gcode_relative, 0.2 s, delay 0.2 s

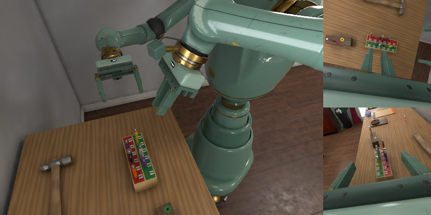R 534 150 210, -4 92 -39, 100 5 0, 105. L 460 319 287, 49 1 -87, 3 -100 0, 19. Camera 540 654 620, -17 -69 -70, -96 28 -4

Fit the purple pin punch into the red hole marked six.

T1 G91 G1 X0.6 Y0.4 Z-12.2
T2 G91 G1 X0.1 Y0.2 Z-11.8
